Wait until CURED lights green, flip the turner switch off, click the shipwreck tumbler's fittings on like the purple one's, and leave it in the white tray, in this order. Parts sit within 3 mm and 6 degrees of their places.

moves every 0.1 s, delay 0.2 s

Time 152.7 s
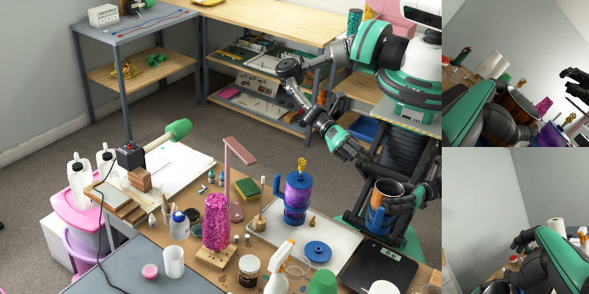C536 R606688497576546454471461413040t515519624i524574625m506574626r490540566l479540559e567680623 L627720493401504516516522596070t535494624i519407624m502411625r485414622l472415610e748687489

R483530485511504516500
R483531483512505516500 Ll499499500
R483531482512505516500e496488475
R482532482511505516500e499492474
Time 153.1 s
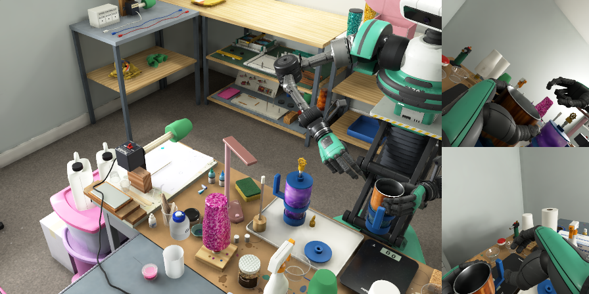C536 R598701492562570464477472407040t515519624i524574625m506574626r490540566l479540559e564673614 L627720493401504516516522596070t535494624i519407624m502411625r485414622l471415609e748687489

R482532483511505516500 Ll502502500
R483532483511505516500
R484532483511505516500
R484532482511505516500 Ll500499500
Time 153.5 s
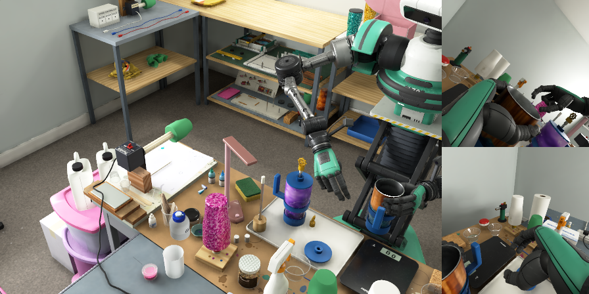C536 R591714485545585472475481405040t515519624i524574625m506574626r490540566l479540559e564671606 L627720493401504516516522596070t535494624i519407624m502411625r485414622l471415609e748686489

R484532482511504516500
R485532482511504516500
R486530483510504515500 Ll501502501
R487528485509504514500e515501468
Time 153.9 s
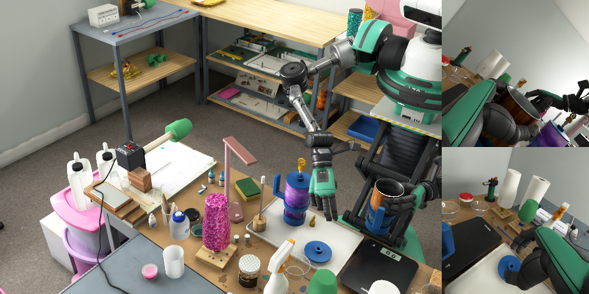C536 R582730477520597486472492404040t515519624i524574625m506574626r490540566l479540559e569673589 L627720493401504516516522596070t535494624i519407624m502411625r485414622l471414609e748686489

R490522489507503511500 Ll501503501
R493516492505503508500
R496508496503502504500 Ll499501500
R499503499
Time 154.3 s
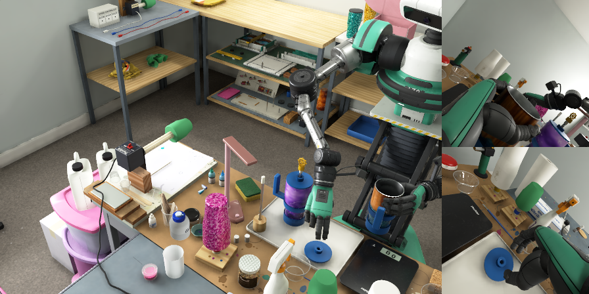C536 R576741472503600498468499405040t515519624i524574625m506574626r490540566l479540559e574673578 L627720493401504516516522596070t535494624i519407624m502411625r485414622l472415610e748687489

hold
hold
hold
hold
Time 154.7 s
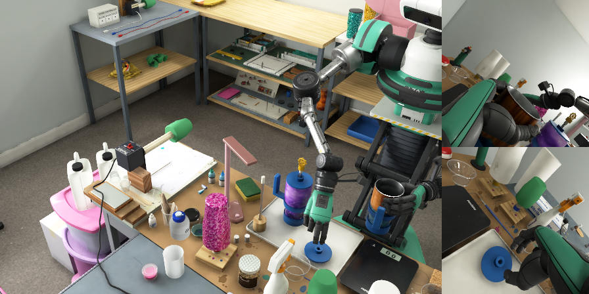C536 R576742471500600500466500406040t515519624i524574625m506574626r490540566l479540559e575674577 L627720493401504516516522596070t535494624i519407624m502411625r485414622l471415610e748687489

L500500500
Lt495440481l499502500
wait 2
R501506499 Lr501509500l499499500
R501513498
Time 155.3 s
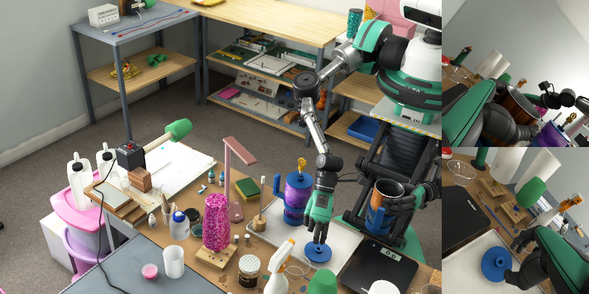C536 R576742471500600500466500406040t515519624i524574625m506574626r490540566l479540559e575674577 L627720493401504516516522596069t536494623i519407624m502411625r485414621l470416610e748687489

R502520497
R502522497 Lt493440481l503502500
R502520498
R502517499
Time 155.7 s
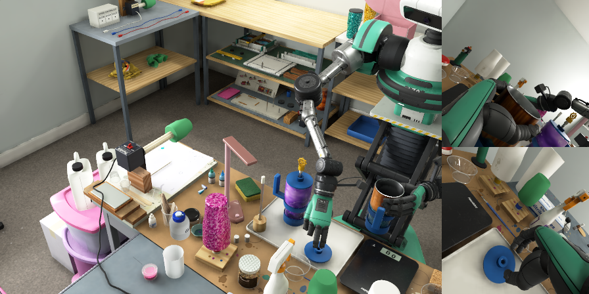C536 R576747470500600500466500406040t515519624i524574625m506574626r490540566l479540559e577676575 L627720493401504516516522596069t536494623i519407624m502411625r485414622l470415610e748687489

R501513499 Ll499500500
R501511500
R500508500
R499505500
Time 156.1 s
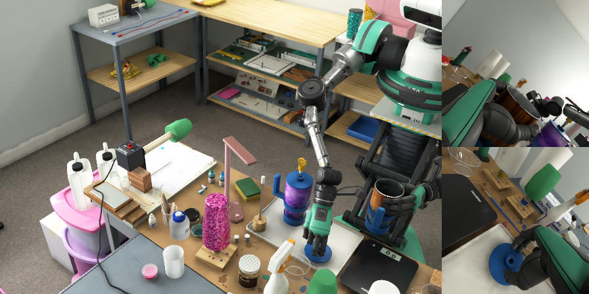C536 R577755470500600500467500406040t515519624i524574625m506574626r490540566l479540559e581679573 L627720493401504516516522596069t536494623i519407624m502411625r485414622l472416609e748687489

R500502500
Rm500501500
Li502540495l499500500
R500501501
